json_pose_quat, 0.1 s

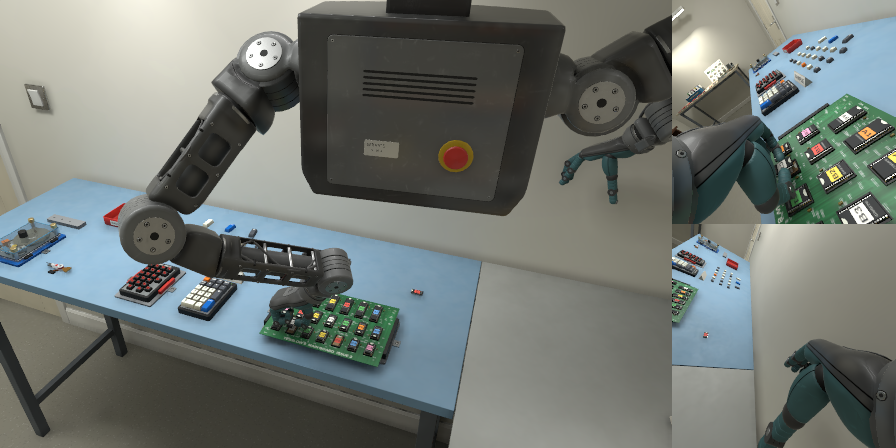R 352 -382 308, 1 0 -100, 64 77 0, 96, tips 15 -12 123, 21 106 124, 4 106 125, -13 107 122. L 43 239 31, 0 0 -100, -13 -99 0, 4, tips 18 -33 106, 18 -60 108, 6 -44 66, -10 -41 59. Base. Camera -736 -37 803, 83 19 -52, 23 -97 1
{"right": {"position": [0.352, -0.382, 0.308], "rotation": [0.005, 0.342, 0.940, -0.001], "gripper": 0.096, "thumb": [0.015, -0.012, 0.123], "index": [0.021, 0.106, 0.124], "middle": [0.004, 0.106, 0.125], "ring": [-0.013, 0.107, 0.122]}, "left": {"position": [0.043, 0.239, 0.031], "rotation": [0.002, -0.998, 0.063, 0.000], "gripper": 0.004, "thumb": [0.018, -0.033, 0.106], "index": [0.018, -0.060, 0.108], "middle": [0.006, -0.044, 0.066], "ring": [-0.010, -0.041, 0.059]}, "base": [0.000, 0.000, 0.000]}

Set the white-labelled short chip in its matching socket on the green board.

{"left": {"position": [0.042, 0.237, 0.024], "rotation": [-0.002, -0.998, 0.067, -0.001], "gripper": 0.000, "thumb": [0.018, -0.034, 0.105], "index": [0.018, -0.057, 0.107], "ring": [-0.010, -0.041, 0.060]}}
